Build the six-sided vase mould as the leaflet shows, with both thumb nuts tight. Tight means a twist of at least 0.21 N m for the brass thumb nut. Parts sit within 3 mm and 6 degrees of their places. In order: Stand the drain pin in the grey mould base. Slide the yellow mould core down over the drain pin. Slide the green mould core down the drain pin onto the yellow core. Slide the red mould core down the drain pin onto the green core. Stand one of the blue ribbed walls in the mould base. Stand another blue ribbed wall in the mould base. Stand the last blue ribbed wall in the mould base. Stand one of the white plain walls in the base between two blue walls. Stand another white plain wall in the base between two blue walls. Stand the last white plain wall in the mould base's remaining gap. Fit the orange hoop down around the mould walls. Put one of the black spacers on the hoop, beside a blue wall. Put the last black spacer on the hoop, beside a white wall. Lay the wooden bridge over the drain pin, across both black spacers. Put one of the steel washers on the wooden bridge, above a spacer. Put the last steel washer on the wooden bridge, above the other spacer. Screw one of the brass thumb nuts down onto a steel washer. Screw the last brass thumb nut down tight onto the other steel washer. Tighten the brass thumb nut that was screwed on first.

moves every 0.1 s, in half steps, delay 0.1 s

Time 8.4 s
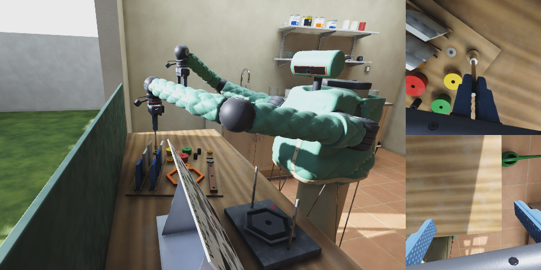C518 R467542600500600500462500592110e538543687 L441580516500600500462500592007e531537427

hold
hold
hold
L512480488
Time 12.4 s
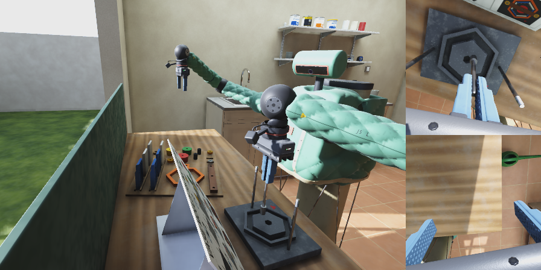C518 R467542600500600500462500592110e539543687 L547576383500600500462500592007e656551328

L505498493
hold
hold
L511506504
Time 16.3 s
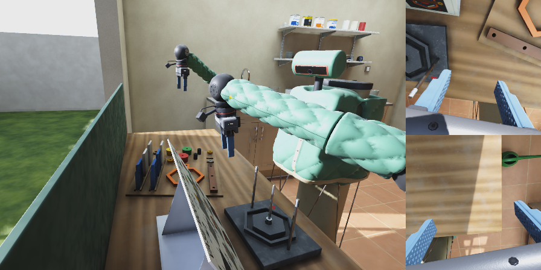C518 R467542600500600500462500592110e539543687 L517573432516599502487500599062e598538344

L444510584501512494500e401474562
L446510581501514494500e401494564
L446510581501514494500e400506569
L444512582501512494500e402508572
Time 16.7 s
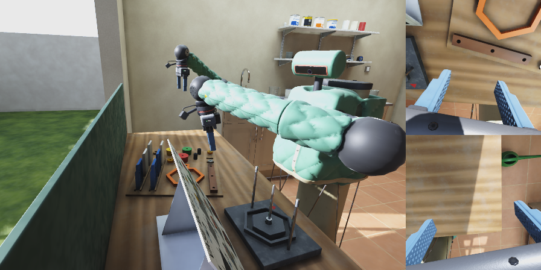C518 R467542600500600500462500592110e538543687 L506575449521598500496501600062e578534358

L444512584501512494500e407496580
L445512586501514494500e417472586
L444510584501514494500e419474592
L444508582501514494500e418494594
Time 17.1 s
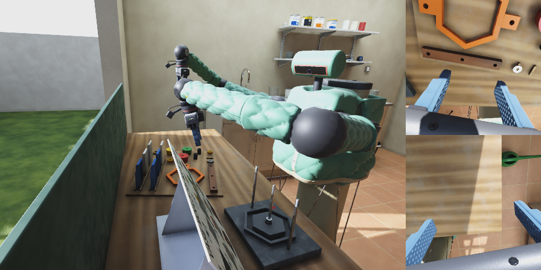C518 R467542600500600500462500592110e538543687 L492578470528596498507500600062e561530376

L444512582499514492500e418514596
L446510581499512494500e427494603
L444512584499512494500e435478612
L444508582499514494500e435490616
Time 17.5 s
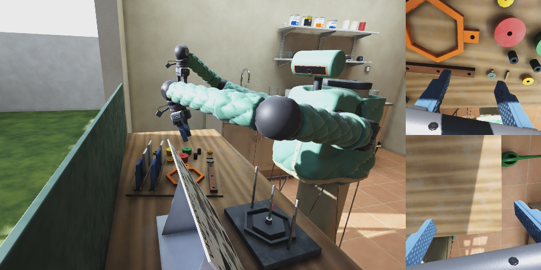C518 R466542600500600500462500592110e538543687 L479582488533594494517500599062e546527397

L446512579499514494500e437516613
L446522579499512494500e442510621
L451534573499512494500e450504621
L456544566497514494500e455524614
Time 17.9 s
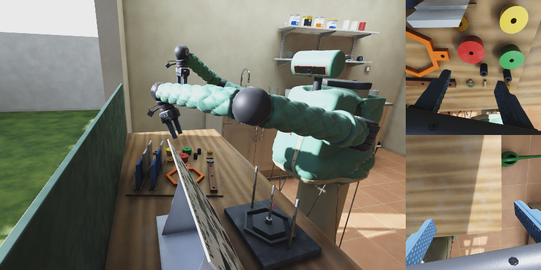C518 R467542600500600500462500592110e538542687 L468586504538592490525500597062e535527421

L465546550497512496500e460540595
L477538534500508498500e472540567
L490524516500504498500
L499510504500502500500
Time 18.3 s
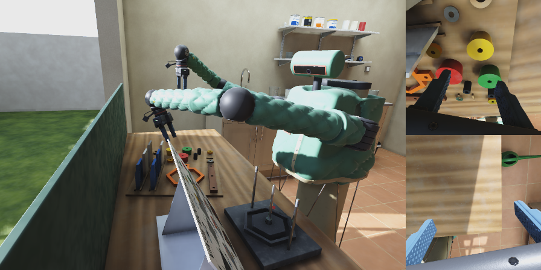C518 R466542600500600500462500592110e538542687 L461596514541590486533500594062e530532433

hold
hold
hold
L502520500
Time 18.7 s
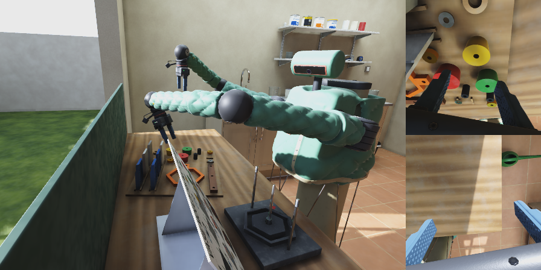C518 R467542600500600500462500592110e538543687 L461596515540591486533500594062e530532434

L502542498
L502552498e488540516
L504550497e490534516
L504538499
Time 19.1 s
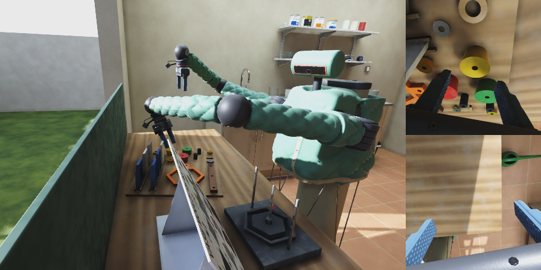C518 R466542600500600500462500592110e538543687 L461605515540590486533500594062e529538434

L504524499
L504510499
hold
hold
